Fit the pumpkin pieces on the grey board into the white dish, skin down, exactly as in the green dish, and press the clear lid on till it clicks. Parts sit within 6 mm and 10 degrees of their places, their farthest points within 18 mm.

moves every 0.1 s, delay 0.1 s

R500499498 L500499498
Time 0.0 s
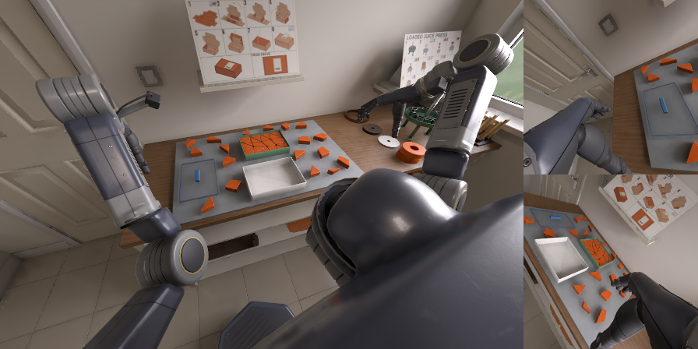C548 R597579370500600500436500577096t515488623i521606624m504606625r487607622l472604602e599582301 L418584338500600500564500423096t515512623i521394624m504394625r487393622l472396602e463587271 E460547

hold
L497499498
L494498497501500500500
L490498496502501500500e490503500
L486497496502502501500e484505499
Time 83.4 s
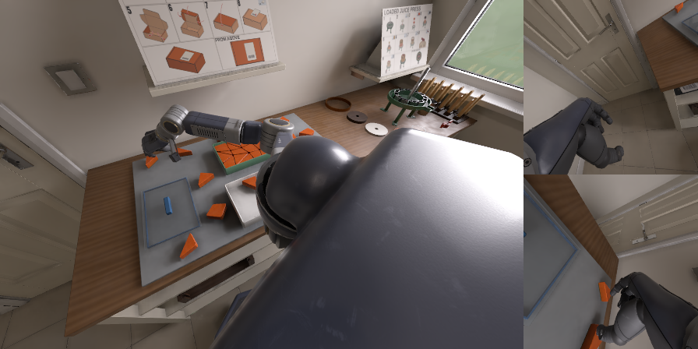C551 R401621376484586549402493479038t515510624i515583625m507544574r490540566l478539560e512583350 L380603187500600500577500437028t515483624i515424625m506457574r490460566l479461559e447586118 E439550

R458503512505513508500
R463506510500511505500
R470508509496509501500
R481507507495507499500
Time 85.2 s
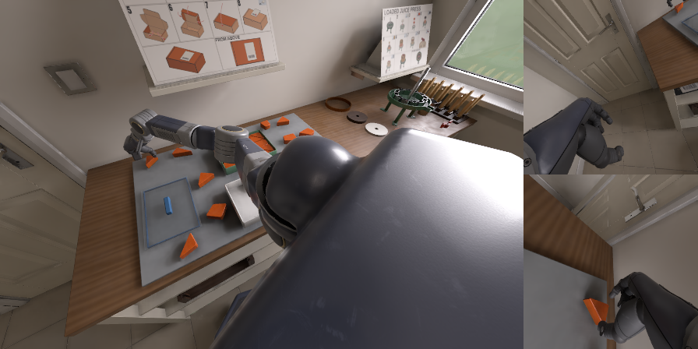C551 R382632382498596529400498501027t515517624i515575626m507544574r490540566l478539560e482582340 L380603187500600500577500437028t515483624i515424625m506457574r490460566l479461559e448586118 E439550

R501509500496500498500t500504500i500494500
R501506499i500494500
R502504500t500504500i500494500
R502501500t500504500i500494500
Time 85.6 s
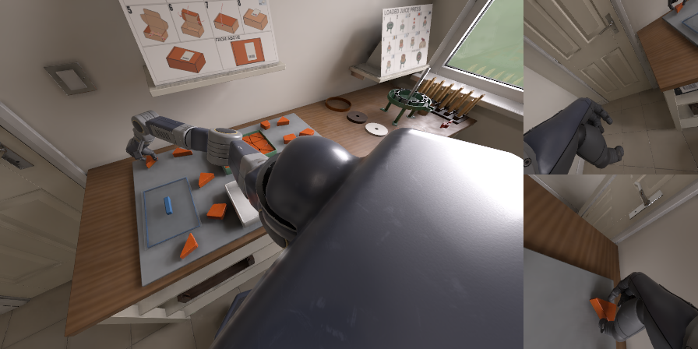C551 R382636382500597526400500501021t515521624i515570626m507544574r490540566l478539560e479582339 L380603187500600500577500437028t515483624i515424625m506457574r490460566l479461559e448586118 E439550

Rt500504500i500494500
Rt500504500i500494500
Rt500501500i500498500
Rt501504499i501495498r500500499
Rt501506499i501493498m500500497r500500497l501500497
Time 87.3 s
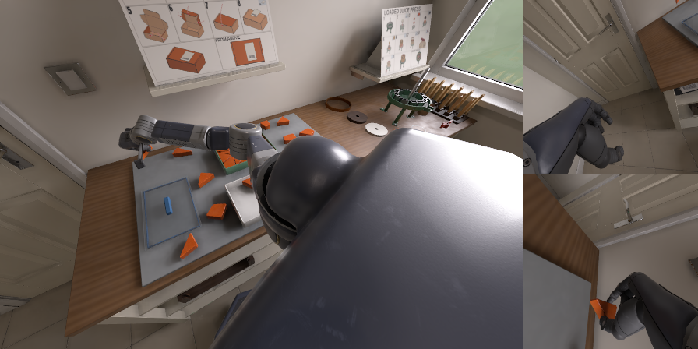C551 R382622382485583554401484499014t515525624i515563625m507544564r490541558l479540552e493583346 L380603187500600500577500437028t515483624i515424625m506457574r490460566l479461559e448586118 E439550

Ri501491498m500500499r500502499l500501499
Ri502490498
hold
R502499501i502489497
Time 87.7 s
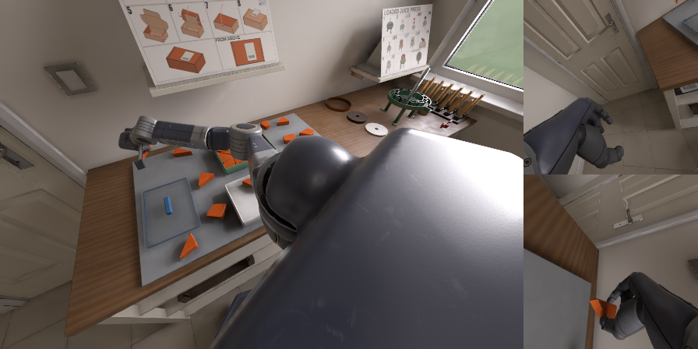C551 R382622381485583554401484498014t515525624i515563626m507545563r490542556l478542551e493583346 L380603187500600500577500437028t515483624i515424625m506457574r490460566l479461559e448586118 E439550

Rt500511498
hold
hold
R503499495500498500500t501512497
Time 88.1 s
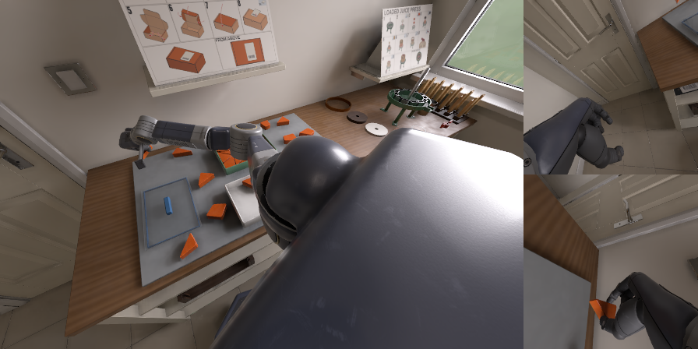C551 R383622382485583554401484498014t515525624i516563626m507545563r490543556l478542551e493583346 L380603187500600500577500437028t515483624i515424625m506457574r490460566l479461559e448586118 E439550

R505498489499495499500i501489496e506497503
R509496482498491499500t502512497i501488496e512497505
R511494475498487499500e516498506
R512495471498485499500
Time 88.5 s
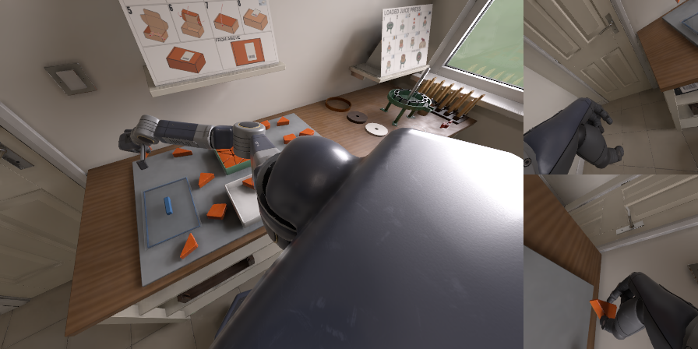C551 R385621376481584551402485488014t515525624i515563625m507545563r490543556l478542551e499582348 L380603187500600500577500437028t515483624i515424625m506457574r490460566l479461559e448586118 E439550

R512495469498484498500
R512497469498483498500
R512498469498483498500
R512498469498484498500
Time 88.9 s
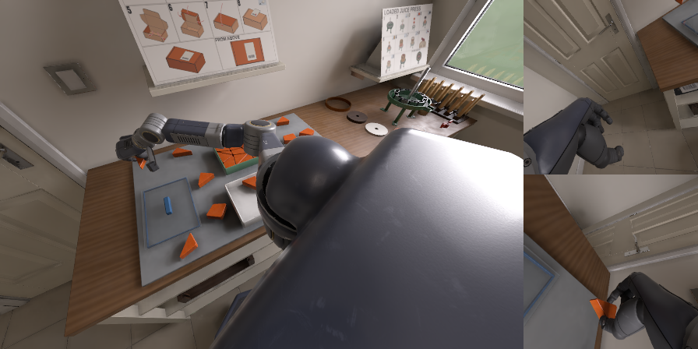C551 R389619362471586543407487465014t515525624i515563625m507545563r490543556l478542551e505583349 L380603187500600500577500437028t515483624i515424625m506457574r490460566l479461559e448586118 E439550

R512497469498484497500
R511494469498483497500
R511491469498483497500e503497501
R511491470498485497500e501497501
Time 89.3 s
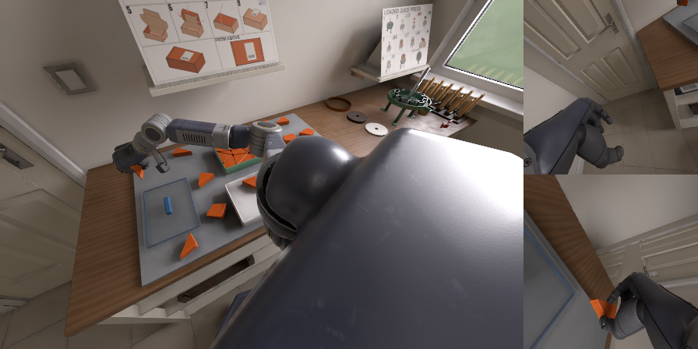C551 R393618350466588534417489446014t515525624i515563625m507545563r490543556l478542551e507584349 L380603187500600500577500437028t515483624i515424625m506457574r490460566l479461559e448586118 E439550

R511492473499486498500e500498501
R508494480499489498500
R505496487499493499500
R503499493
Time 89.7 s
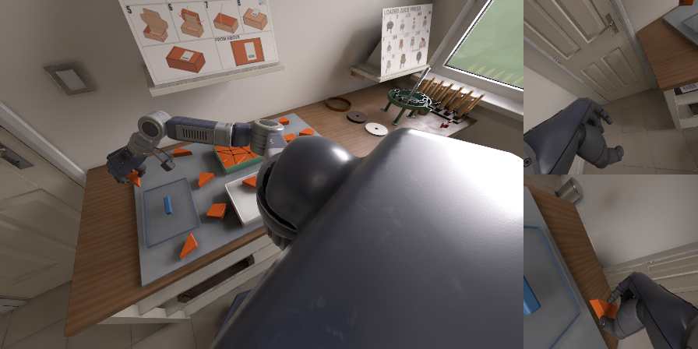C550 R396615338463589525430491429014t515525624i515563625m507545563r490543556l478542551e508583349 L380603187500600500577500437028t515483624i515424625m506457574r490460566l479461559e447586118 E439550

hold
R501499500500500499500
R501499500
hold
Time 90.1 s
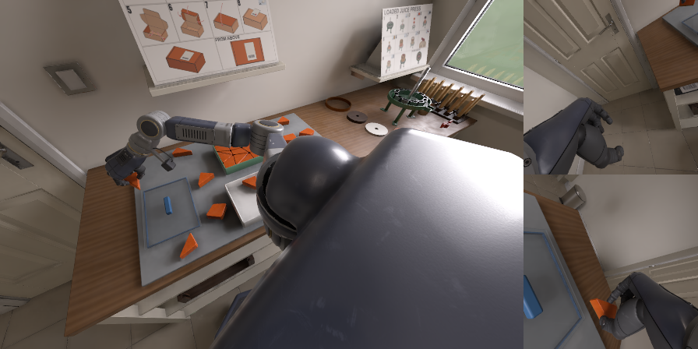C551 R397615336463590524431491428014t515525624i515563625m507545563r490543556l478542551e508583349 L380603187500600500577500437028t515483624i515424625m506457574r490460566l479461559e447586118 E439550

hold
B498495498
B494488494
B489479490
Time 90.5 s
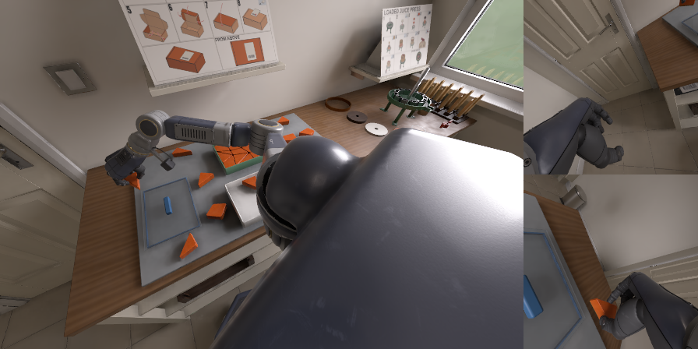C550 R397615337463590524431491428014t515525624i515563625m507545563r490543556l478542551e510583351 L380604187500600500577500437028t515483624i515424625m506457574r490460566l479461559e449586120 E439550

B485470486
B481462482
Rt500512497 B478455479
B475450477
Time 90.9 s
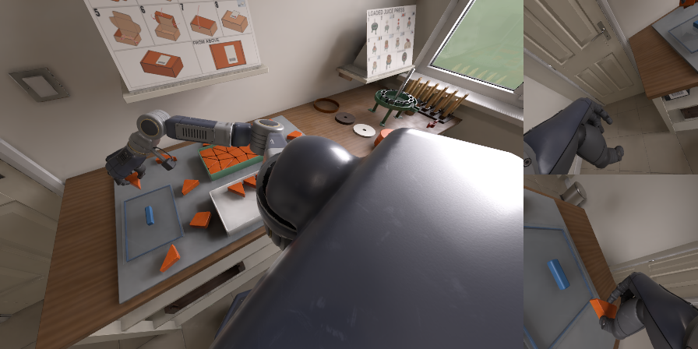C550 R397615337463590524431491428014t515525624i515563625m507545563r490543556l478542551e512583352 L380603187500600500577500437028t515483624i515424625m506457574r490460566l479461559e450585121 E439550

B473446475
B471443473
B470441471
B469440471
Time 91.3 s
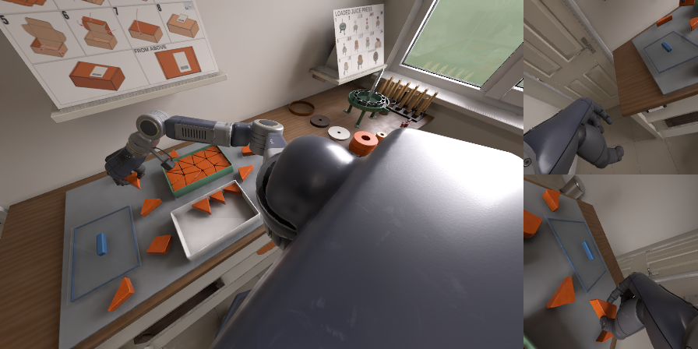C550 R397615336463590524431491428014t515525624i515563625m507545563r490543556l478542551e513583352 L380603187500600500577500437028t515483624i515424625m506457574r490460566l479461559e450586121 E439550

B469440471
B470442472
B472445474
B475450476
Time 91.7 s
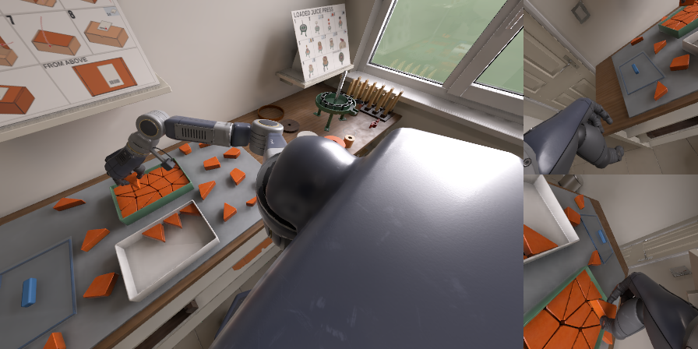C551 R397615336463590524431490428014t515525624i515563625m507545563r490543556l478542551e511583351 L380603187500600500577500437028t515483624i515424625m506457574r490460566l479461559e449585120 E439550

B478455479
B481461482
B484468485
B488477488
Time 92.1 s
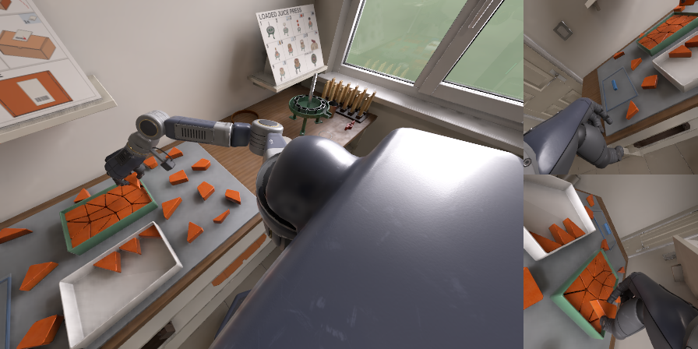C551 R397615336463590523431490428014t515525624i515563625m507545563r490543556l478542551e509583350 L379603187500600500577500437028t515483624i515424625m506457574r490460566l479461559e448585119 E439550

B493485493
hold
hold
hold
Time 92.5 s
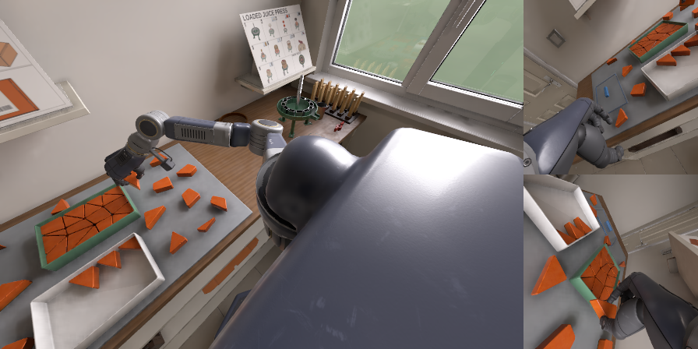C551 R396615336463590523431490428014t515525624i515563625m507545563r490543556l478542551e506583349 L379603187499600500577500437028t515483624i515424625m506457574r490460566l479461559e446585118 E439550

hold
hold
hold
hold
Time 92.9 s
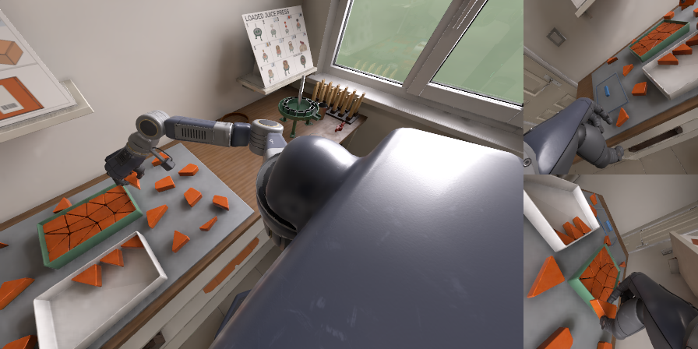C550 R397615336463590524431491428014t515525624i515563625m507545563r490543556l478542551e508583349 L380603187500600500577500437028t515483624i515424625m506457574r490460566l479461559e448586118 E439550

hold
hold
hold
E501500
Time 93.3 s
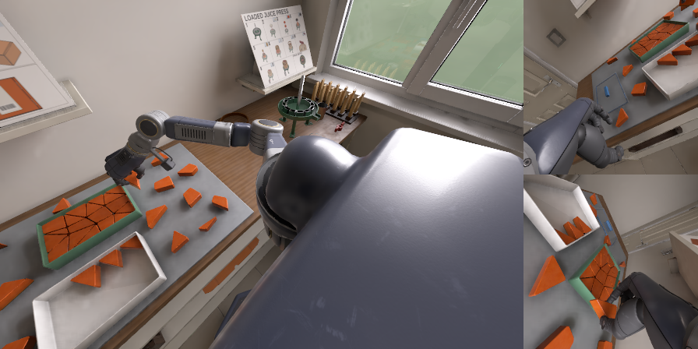C550 R397615336463590524431491428014t515525624i515563625m507545563r490543556l478542551e508583349 L380603187500600500577500437028t515483624i515424625m506457574r490460566l479461559e448586118 E439550

E513500
E539500
E572500
E604500
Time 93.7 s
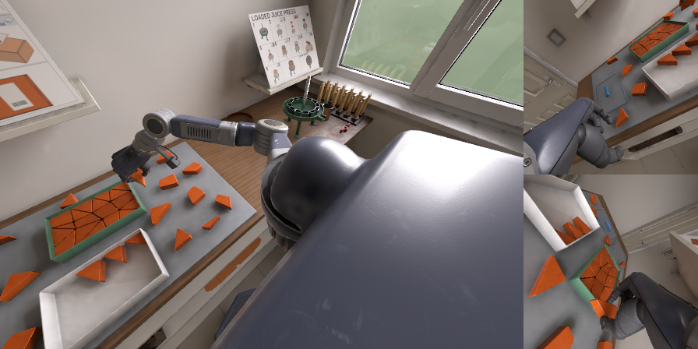C551 R407615345465590527425491434014t515525624i515563625m507545563r490543556l478542551e519583348 L377603198500600500571500430028t515483624i515424625m506457574r490460566l479461559e438586124 E444550

E629500
E643500
E645500
E635500
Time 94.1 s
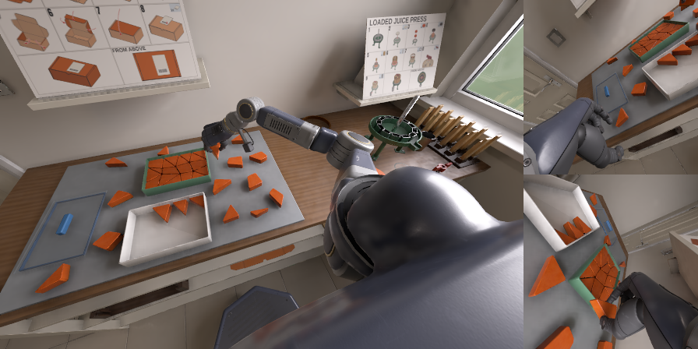C551 R471615376481590540404491475014t515525624i515563625m507545563r490543556l478542551e572583328 L377603258500600500532500405028t515483624i515424625m506457574r490460566l479461559e398585164 E471550

E613500
E581500
E546500
hold
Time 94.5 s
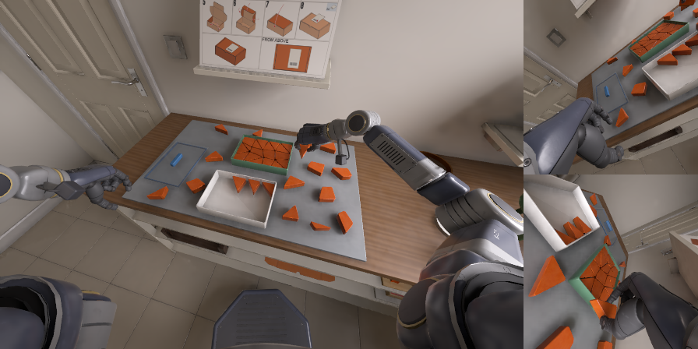C551 R554615370505590544405491530014t515525624i515563625m507545563r490543556l478542551e615583276 L413603319500600500477500403028t515483624i515424625m506457574r490460566l479461559e381585228 E502550

hold
hold
hold
hold
hold
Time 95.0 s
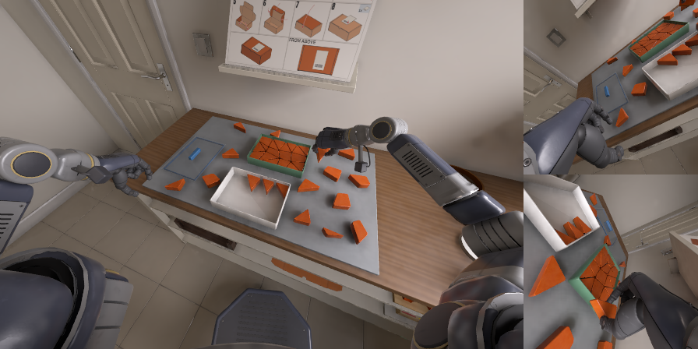C551 R560615367507590544406491534014t515525624i515563625m507545563r490543556l478542551e617583271 L417603323500600500473500404028t515483624i515424625m506457574r490460566l479461559e381585233 E505550

R496500495500497500500
R491500490499494500500
R484501484498489500500
R478502479498485499500
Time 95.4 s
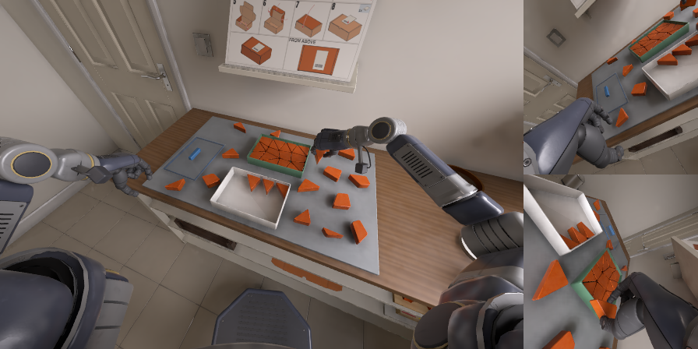C551 R556615364503590543404491525014t515525624i515563625m507545563r490543556l478542551e616584271 L417603323500600500473500404028t515483624i515424625m506457574r490460566l479461559e381585233 E505550

R474503476497483499500
R472503474497482499500e495500507
R471503474497482499500e494499509
R472503474497482498500e493500510
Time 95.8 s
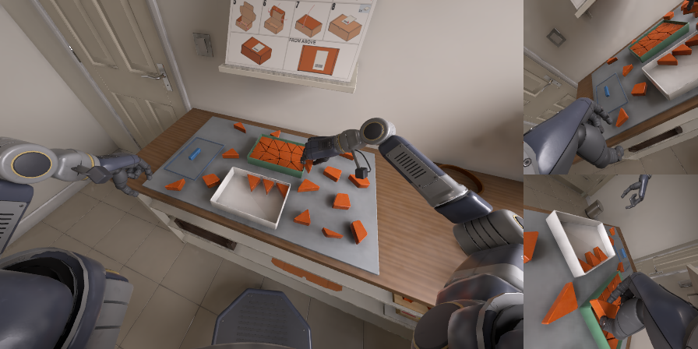C551 R544617353494592538400494499014t515525624i515563625m507545563r490543556l478542551e614584274 L417603323500600500473500404028t515483624i515424625m506457574r490460566l479461559e381586233 E505550

R472503474497481498500e491500512
R472503474497481498500e490500513
R472503474497482498500e489499514
R471503474498482498500e488499514
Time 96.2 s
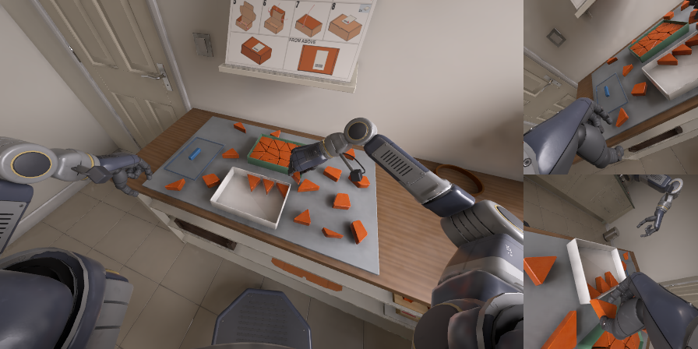C551 R532618343488594533403496475014t515525624i515563625m507545563r490543556l478542551e612584278 L417603323500600500473500404028t515483624i515424625m506457574r490460566l479461559e381585233 E505550

R471503474498482498500e486497516
R471503474498481498500
R472503474498481498500
R472503474498482498500
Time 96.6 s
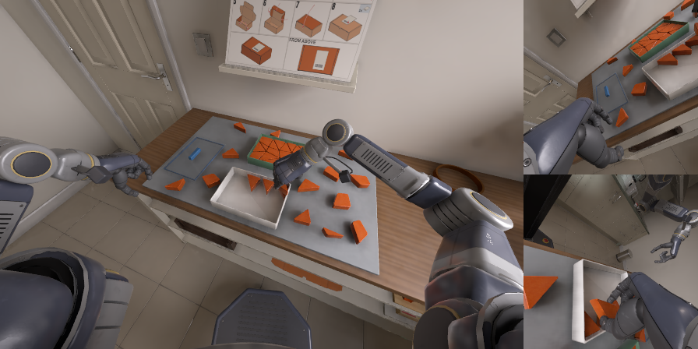C551 R517620331482595524416498446014t515525624i515563625m507545563r490543556l478542551e604584287 L417603323500600500473500404028t515483624i515424625m506457574r490460566l479461559e381585233 E505550

R473503475498483497500
R475502477499484497500
R481502482499488498500e484495513
R488501488500492499500
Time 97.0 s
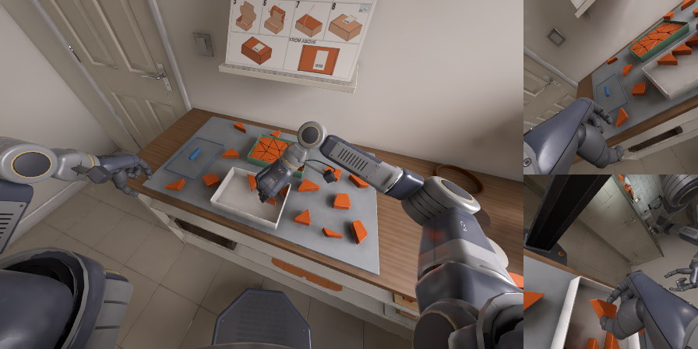C551 R507621321481596518431500428014t515525624i515563625m507545563r490543556l478542551e596582293 L417603323500600500473500404028t515483624i515424625m506457574r490460566l479461559e381585233 E505550

R495500494500496500500
hold
hold
hold
hold
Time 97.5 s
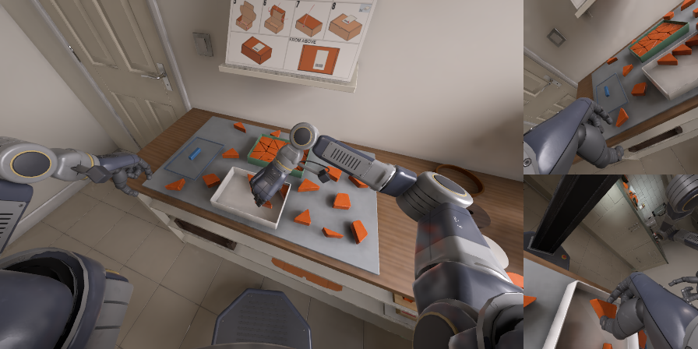C551 R505622320481597517433500425014t515525624i515563625m507545563r490543556l478542551e594582294 L417603323500600500473500404028t515483624i515424625m506457574r490460566l479461559e381585233 E505550

hold
Rt502512497i502489497
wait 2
R501503499
R502508499
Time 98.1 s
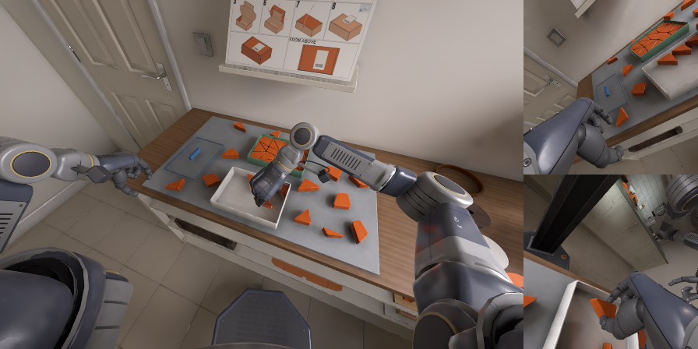C551 R505622320481597517433500425014t515525624i516563626m507545563r490543556l478542551e594582294 L417603323500600500473500404028t515483624i515424625m506457574r490460566l479461559e381585233 E505550

R502513499
R502515498
R501514499
R501513499
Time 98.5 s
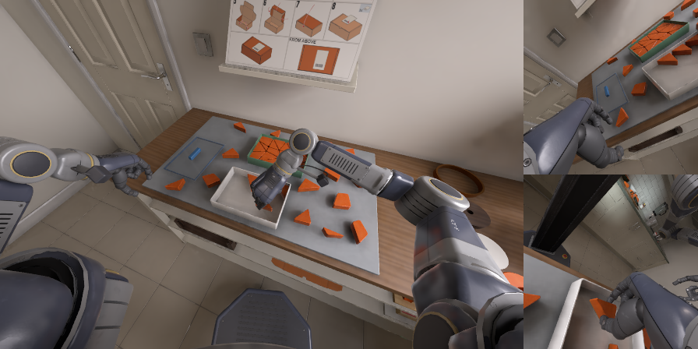C551 R505627320481597517433500425014t515525624i516563626m507545563r490543556l478542551e594585293 L417603323500600500473500404028t515483624i515424625m506457574r490460566l479461559e381585233 E505550

R501512499
R501511499
R501508499e500501499
R501505499
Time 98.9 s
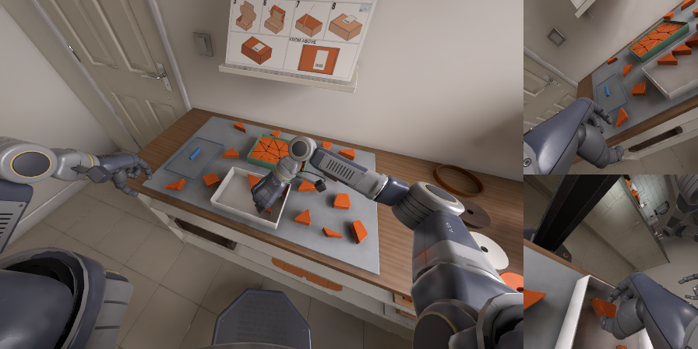C551 R505633320481597517433500425014t515525624i516563626m507545563r490543556l478542551e594588292 L417603323500600500473500404028t515483624i515424625m506457574r490460566l479461559e381585233 E505550

R501502499
hold
hold
Rt501509498i501491498
Rt500503499i500497499
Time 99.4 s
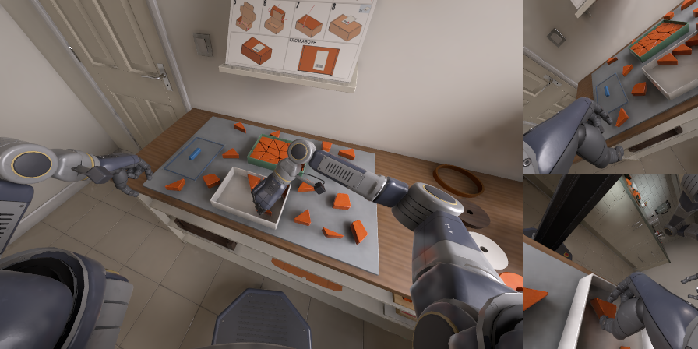C551 R505634320481597517433500425014t515525624i516563626m507545563r490543556l478542551e594588292 L417603323500600500473500404028t515483624i515424625m506457574r490460566l479461559e381586233 E505550

Rt500499500i500501500
Rt500498500i500502500
Rt500497500i500503500
R501500499t500496500i500504500
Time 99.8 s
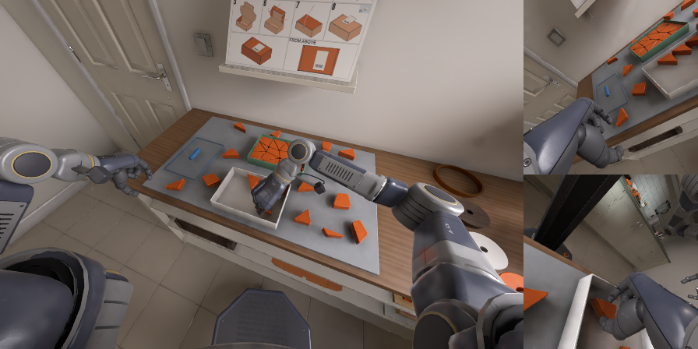C551 R505634320481597517433500425017t515524624i515565626m507545563r490543556l478542551e594588292 L417603323500600500473500404028t515483624i515424625m506457574r490460566l479461559e381586233 E505550

Rt500496500i500507499m500499505r500499502l501498502
Rt500499500m500498507r500498506l501497503
Rt500501500i500503500m499498508r500500505l501498506
Rm499500506r500499503l500499505
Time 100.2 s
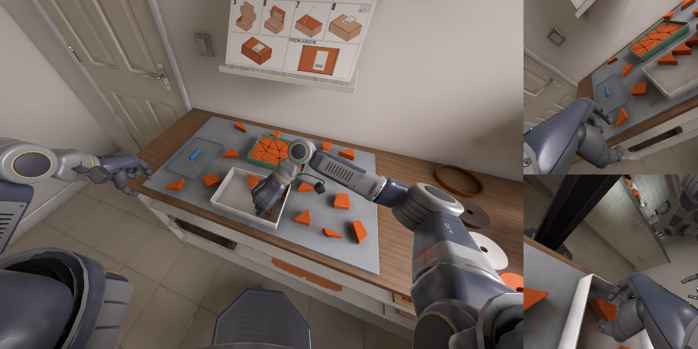C551 R505634320481597517433500425022t515520624i515572625m507543568r490541560l479539554e594588292 L417603323500600500473500404028t515483624i515424625m506457574r490460566l479461559e381586233 E505550

R500498499m499501504r500500502
R500492499m500500502r500500502l500500502
R501486499m500500502r500500502l500500502
R500486502496500504500r500500502
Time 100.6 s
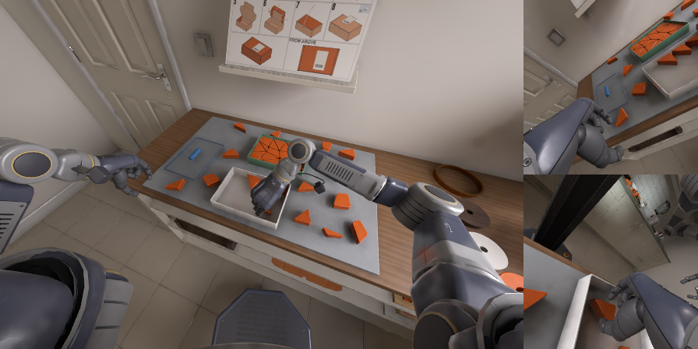C551 R505632320481597517433500425021t515521624i515573626m506543573r490541563l479539558e594587292 L417603323500600500473500404028t515483624i515424625m506457574r490460566l479461559e381586233 E505550

R499489506492500507500m500501501r500500502
R497493509489500510500r500500502
R497497511487500512500r500499501
R497499511486500512500r500499501
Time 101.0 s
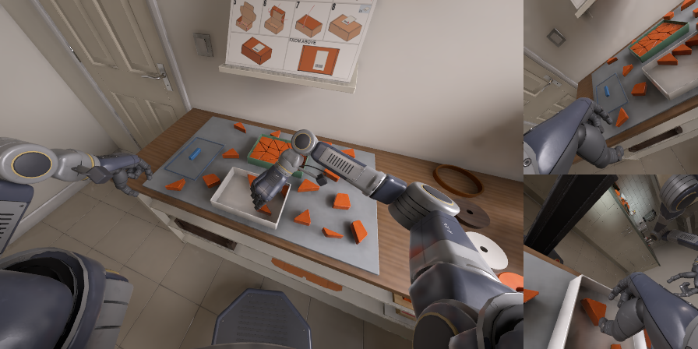C551 R504628323469595505434482427022t515521624i515573626m506543574r490541565l478539559e590591293 L417603323500600500473500404028t515483624i515424625m506457574r490460566l479461559e381586233 E505550

R497499511486500512500e484507505
R497501509488500511500
R497504507490500509500
R499509501494500505500
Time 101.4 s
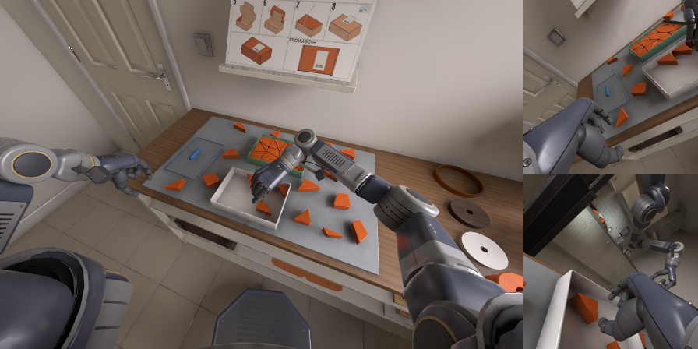C551 R502628327453587487440457433022t515521624i515572626m506544574r490540566l478539559e584595294 L417603323500600500473500404028t515483624i515424625m506457574r490460566l479461559e381586233 E505550

R501513495
R503509490
R503503486
R503500485
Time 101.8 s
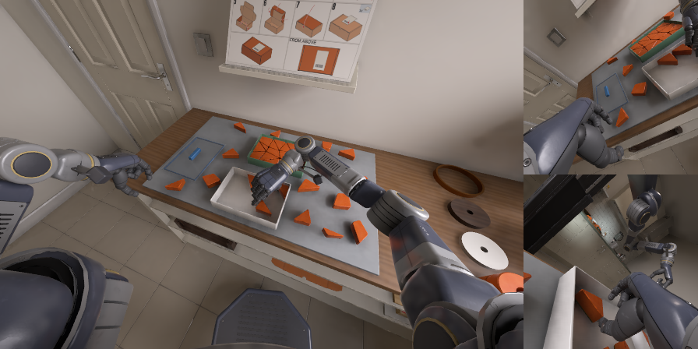C551 R502632325451585484441453434022t515521624i515572626m506544574r490540566l478539559e585598292 L417603323500600500473500404028t515483624i515424625m506457574r490460566l479461559e382586233 E505550

R503500485
R502499486e508503494
R501499488e507501496
R502499492
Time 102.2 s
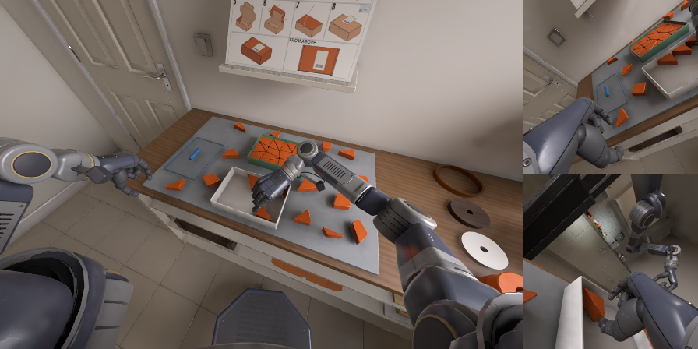C551 R502632319451586484441454434022t515521624i515572626m506544574r490540566l478539559e588600289 L417603323500600500473500404028t515483624i515424625m506457574r490460566l479461559e381586233 E505550

R502500494
hold
R501499498
R500497500
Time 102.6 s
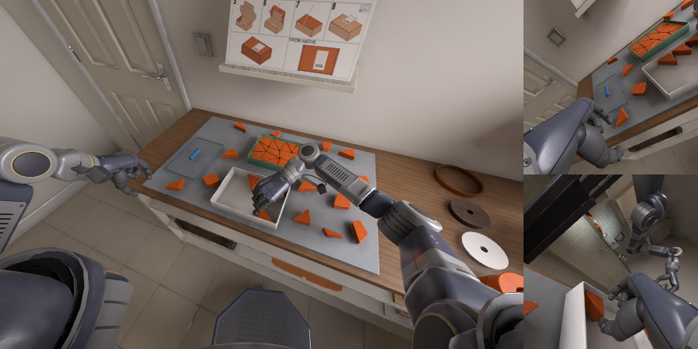C551 R502632317451586484441454434021t515521624i515572626m506544574r490540566l478539559e590600288 L417603323500600500473500404028t515483624i515424625m506457574r490460566l479461559e381585233 E505550

R500493501
R500485504
R500478505
R501478505
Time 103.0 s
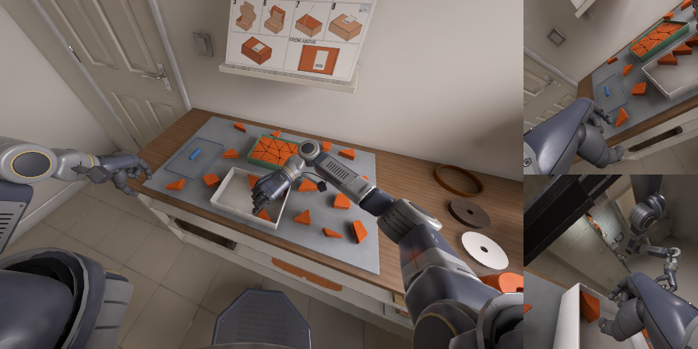C551 R502627319451586484441454434021t515521624i515572626m506544574r490540566l478539559e589598290 L417603323500600500473500404028t515483624i515424625m506457574r490460566l479461559e381585233 E505550

R500482503
R500490501
hold
hold
